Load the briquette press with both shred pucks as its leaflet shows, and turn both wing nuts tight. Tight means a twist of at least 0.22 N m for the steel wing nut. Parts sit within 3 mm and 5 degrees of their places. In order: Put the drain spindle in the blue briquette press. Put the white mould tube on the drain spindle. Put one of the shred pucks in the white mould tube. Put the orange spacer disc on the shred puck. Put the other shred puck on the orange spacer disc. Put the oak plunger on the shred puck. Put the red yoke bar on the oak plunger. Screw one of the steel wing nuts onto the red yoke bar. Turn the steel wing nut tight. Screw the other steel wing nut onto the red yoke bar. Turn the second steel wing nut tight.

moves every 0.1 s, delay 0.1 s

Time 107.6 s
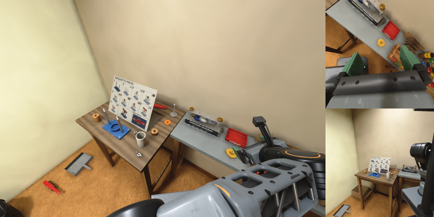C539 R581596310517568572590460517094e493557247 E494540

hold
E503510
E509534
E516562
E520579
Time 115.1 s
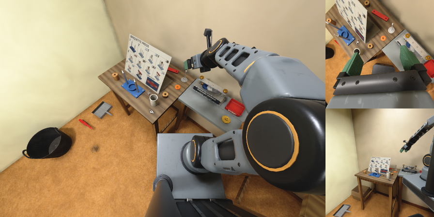C562 R541600367481574564596501528094e541533256 E500562

B500500537
B500500542
B500500547
B500500552
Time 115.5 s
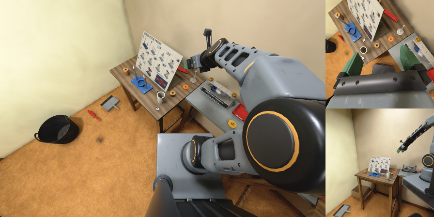C562 R540600367481574564596501528094e541533256 E500562

B500500557
B500500562
B500500566
R499499500 B500500570
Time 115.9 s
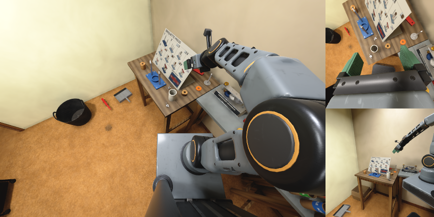C562 R540600367481574564596501528094e541533256 E500562

B500500573
B500500576
B500500579
B500500581
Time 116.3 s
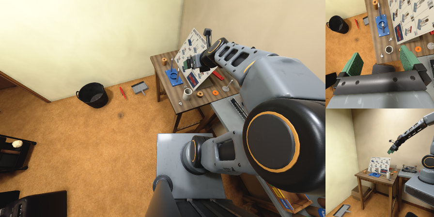C562 R540599367481574564596501528094e541533256 E500562

B500500582
B500500583
B500500584
B500500585
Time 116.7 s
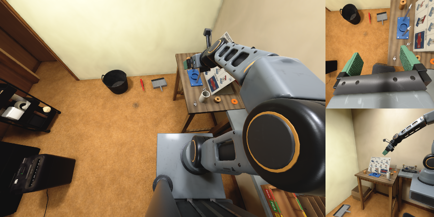C562 R540599367481574564596501528094e541533256 E500562

B500500584
B500500583
B500500582
B500500581
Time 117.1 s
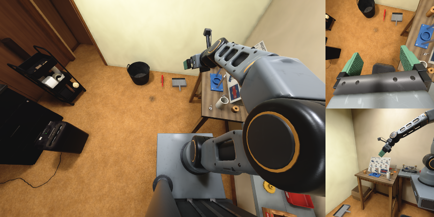C562 R540599367481574564596501528094e541533256 E500562

B500500578
B500500575
B500500572
B500500568
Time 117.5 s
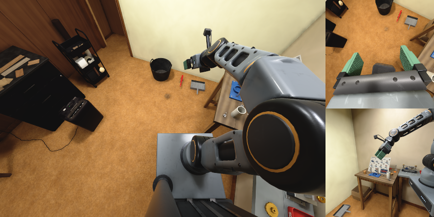C562 R540599367481574564596501528094e541533256 E500562

B500500564
B500500560
B500500555
R501500500 B500500550
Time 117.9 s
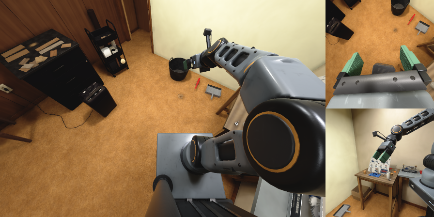C562 R540599367481574564596501528094e541533256 E500562

B500500545
B500500539
B500500533
B500500528
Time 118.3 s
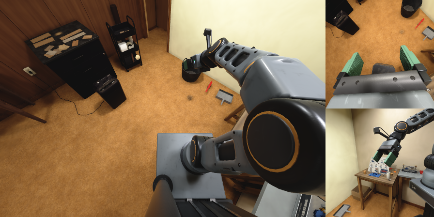C562 R540599367481574564596501528094e541533256 E500562

B500500522
B500500516
R501500500 B500500509
hold
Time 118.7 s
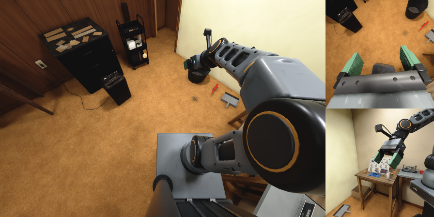C562 R540599367481574564596501528094e541533256 E500562

B504500498
B510500495
R500501502 B517500491
B524500487
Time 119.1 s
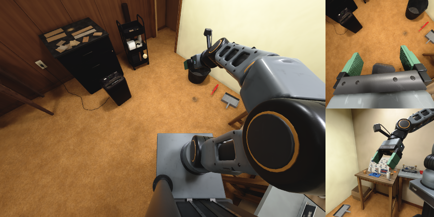C562 R541599367481574564596501528094e541533255 E500562

B531500485
B536499482
B542499479
R501500500 B548499478
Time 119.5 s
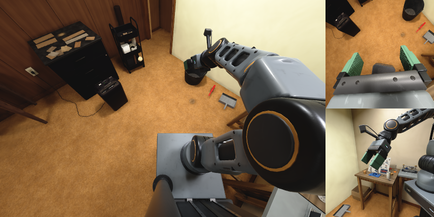C562 R541600367481574564596501528094e541533254 E500562

B553499477
B556499473
B560498472
B564498470
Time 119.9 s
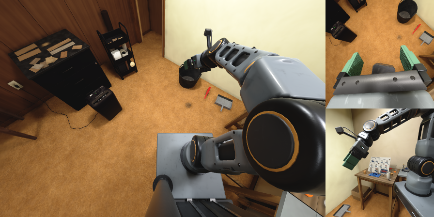C562 R541599367481574564596501528094e541533252 E500562

B567498470
B569498469
B570498468
B571498467
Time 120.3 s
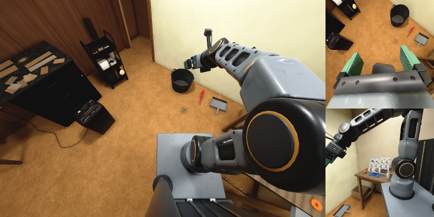C562 R541600367481574564596501528094e541533252 E500562

B571498467
B570498467
B569498468
B568498469
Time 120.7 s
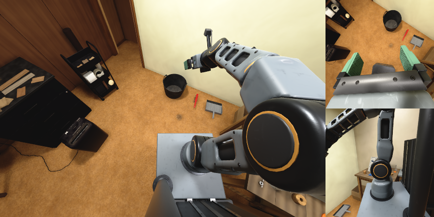C562 R541600367481574564596501528094e541533252 E500562

B565498470
B561498471
B558498473
B554498476
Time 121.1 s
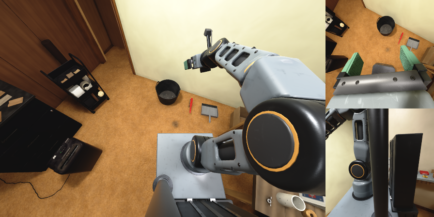C562 R541600367481574564596501528094e541533252 E500562

B549499479
B543499482
B538499483
B532499485
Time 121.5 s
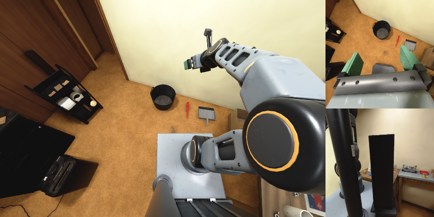C562 R541600367481574564596501528094e541533254 E500562

R500500500 B525499489
B519499493
B512499496
B505499498
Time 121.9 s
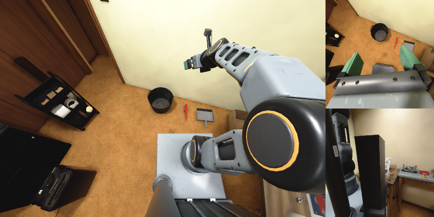C562 R541600367481574564596501528094e541533255 E500562

B501499496
B501499491
B503499485
B504499479
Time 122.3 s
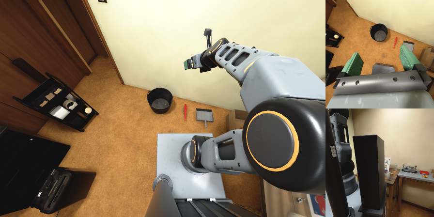C562 R541600367481574564596501528094e541533256 E500562

B505499474
B507499469
B508499465
R501500501 B509499460
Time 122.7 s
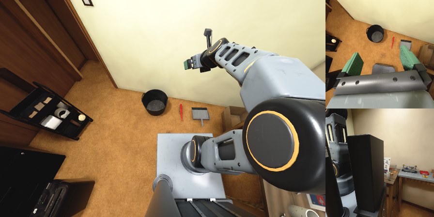C562 R541600367481574564596501528094e541533255 E500562

B510499455
B511499450
B512499446
B513499442
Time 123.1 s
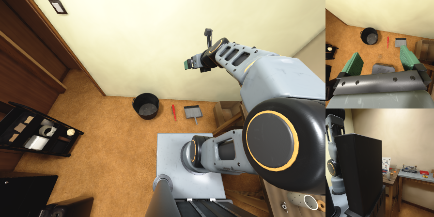C562 R541600367481574564596501528094e541533255 E500562

B513499438
B514499434
R501500500 B515498429
B516498427
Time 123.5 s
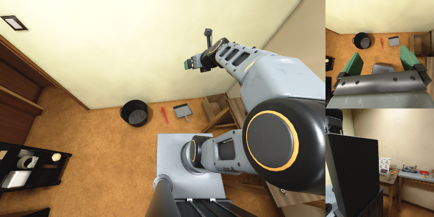C562 R541599367481574564596501528094e541533255 E500562

B517498426
B517498424
B517498421
B517498419
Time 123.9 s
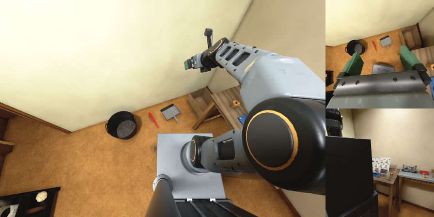C562 R541600367481574564596501528094e541533255 E500562

B517498419
B518498418
B518498417
B517498418
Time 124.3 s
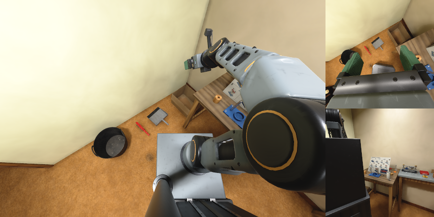C562 R541600367481574564596501528094e541533255 E500562

B517497419
B517497419
B517497422
B517498425
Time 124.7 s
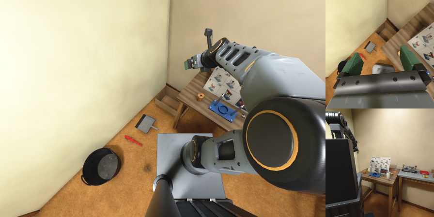C562 R541600367481574564596501528094e541533255 E500562

B516498428
B515498430
B514498432
B513498436
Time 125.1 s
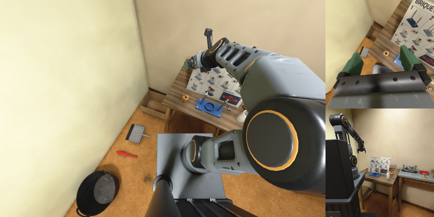C562 R541600367481574564596501528094e541533255 E500562

B513498440
B512498444
B511498448
B510498452
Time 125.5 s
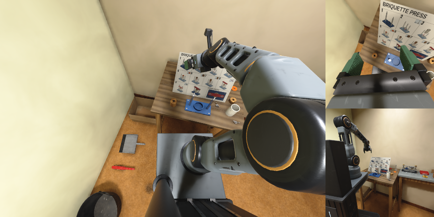C562 R541600367481574564596501528094e541533255 E500562

B509498456
R499500500 B508498461
B507498466
B505498471
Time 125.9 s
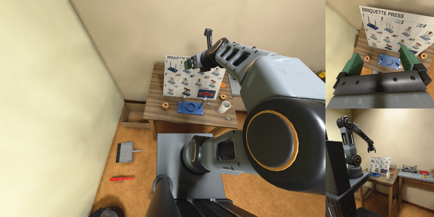C562 R541600367481574564596501528094e541533255 E500562

B504498476
B503498480
B502498486
R499500500 B501498492
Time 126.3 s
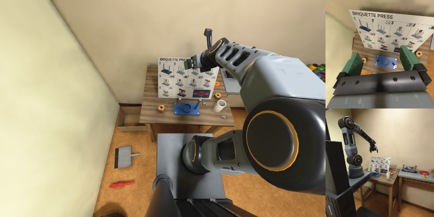C562 R541600367481574564596501528094e541533256 E500562

hold
hold
hold
R511499509500500500460 B500500500
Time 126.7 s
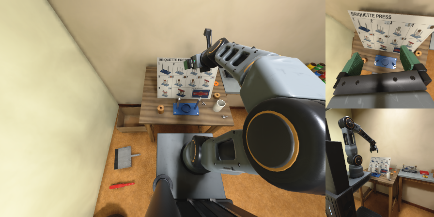C562 R540600367481574564596501528094e541533256 E500562

R522497519500500500460
R529497525500500500460
R531496526500500500500
R529496523500500500460
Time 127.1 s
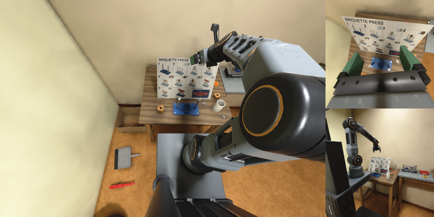C562 R550598375481575564596501528088e542533264 E500562

R523498519500500500461
R513499510
R504499503
hold
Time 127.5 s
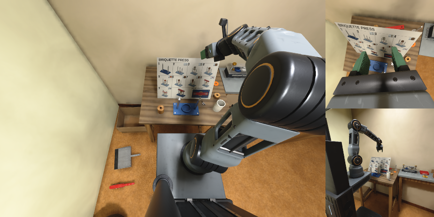C562 R559597382481575564596501528052e545534273 E500562

hold
hold
hold
B501500500
B510500500
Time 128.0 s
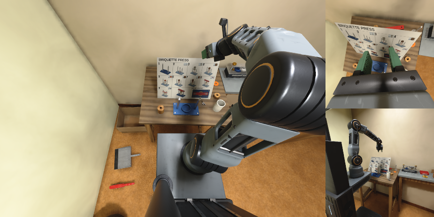C562 R559597382481575564596501528044e545534273 E500562

B524500501
B535500505
B535501508
B524501508
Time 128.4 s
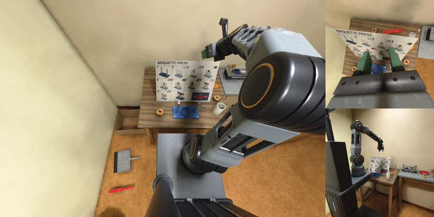C562 R559597382481575564596501528044e545534273 E500562

hold
hold
hold
hold
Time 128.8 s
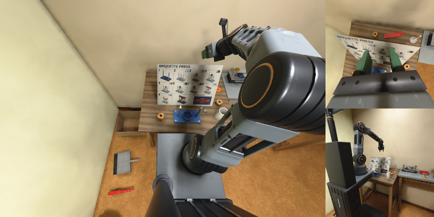C562 R559597382481575564596501528044e545534273 E500562

hold
hold
hold
hold
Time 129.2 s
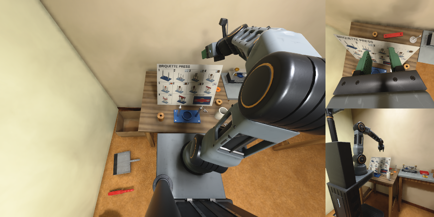C562 R559597382481575564596501528044e545534273 E500562

hold
R512506509499499500500 B500500500
R524512520498497499500
R532516527498496499500
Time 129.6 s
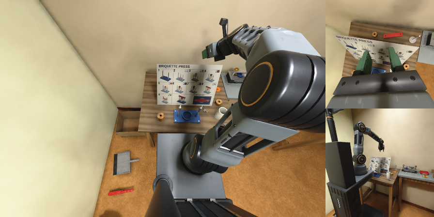C562 R561598384481575563596501528044e546534276 E500562

R535517528498496499500
R537518529498496498500
R537519530498496498500
R537518530498496499500
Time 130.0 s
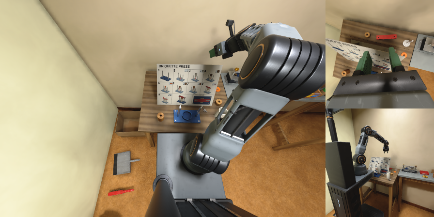C562 R576606396478578559594500535044e554540293 E500562

R536517530498495499500
R536519530498495498500
R536521529498496498500
R534524527498496499500
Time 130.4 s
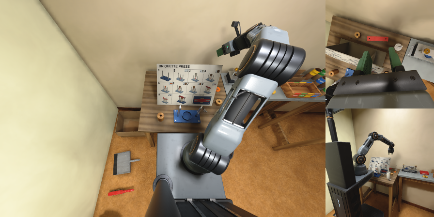C562 R592614409475580554591500542044e566552309 E500562

R532529526499497499500
R527535523499497499500
R523540519499497500500
R518544515500498500500
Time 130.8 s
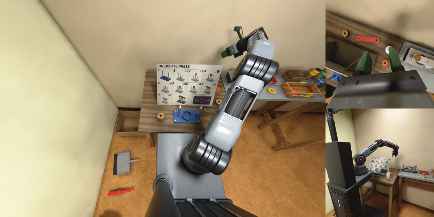C562 R606627420473582550588500547044e576573322 E500562

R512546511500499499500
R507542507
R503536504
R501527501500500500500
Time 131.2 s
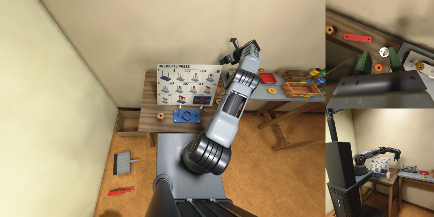C562 R612646424473583549587500549044e582594329 E500562

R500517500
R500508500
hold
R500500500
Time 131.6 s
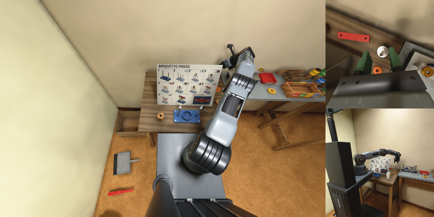C562 R612655425472583549587500549044e582599329 E500562

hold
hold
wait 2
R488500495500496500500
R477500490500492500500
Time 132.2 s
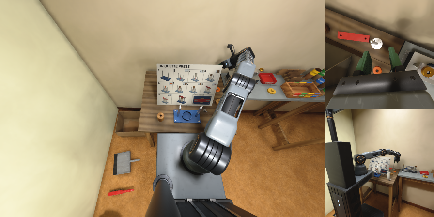C562 R612655425473583549587500549044e582599330 E500562

R472499488500491500500
R475500489500492500500
R485500493500495500500
hold
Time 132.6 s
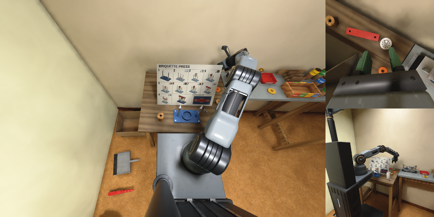C562 R602655420467583545581500559044e578586328 E500562

hold
hold
hold
B501500500
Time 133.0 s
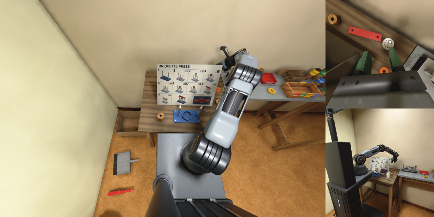C562 R600655420466583545580500561044e578585328 E500562

B510500500
B524500500
B534500500
B535500500
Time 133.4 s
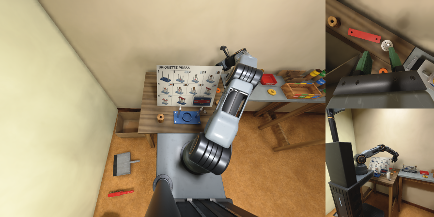C562 R600655420466583545580500560044e578585329 E500562

B525500500
hold
hold
hold
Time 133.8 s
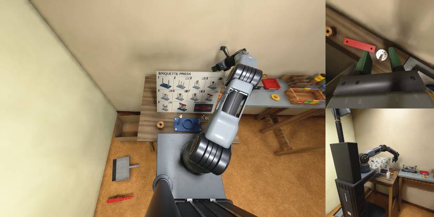C562 R600655420466583544580500561044e578586327 E500562

R500501501
hold
hold
hold
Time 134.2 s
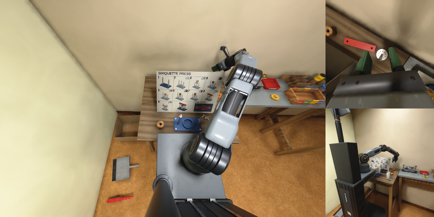C562 R600655420466583545580500561044e578586328 E500562

hold
R500510496
R499521492
R499525493
